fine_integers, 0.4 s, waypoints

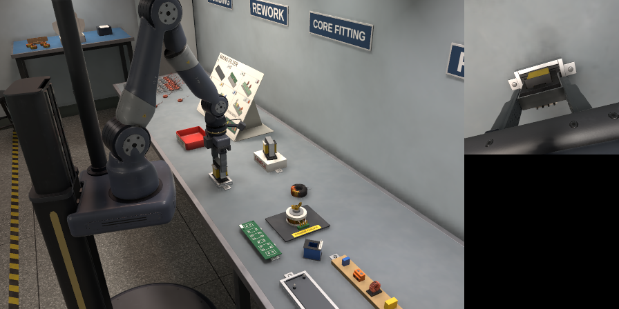R 338 127 67, 0 0 -100, 26 -97 0, 58. Base. Camera 199 -1130 771, 13 87 -47, 98 -17 -6
33758,12677,6662,-31109,-4058,-39,5822,0,0,0

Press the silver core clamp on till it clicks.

33672,12664,5344,-31108,-4058,-67,4880,4,19,3
